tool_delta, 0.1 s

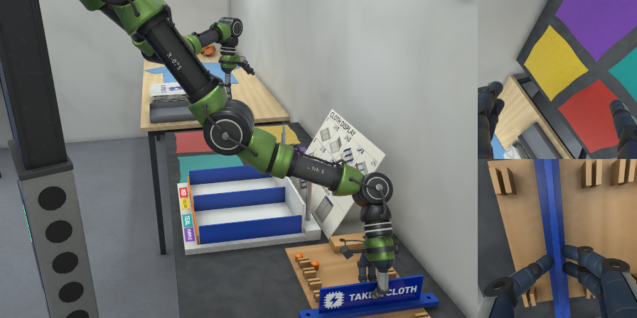R 293 723 870, -1 100 7, -17 -7 98, 10, tips 0 -13 145, 12 14 146, -12 13 146. L -5 501 1875, 34 87 37, -58 50 -64, 126, tips 0 75 145, 12 -74 147, -12 -74 147. Base. Camera 795, -1 41 91, 100 2 0

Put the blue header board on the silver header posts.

R500500500500500500493t500504500i500496500m500496500 L500500500500500500500 B500500500
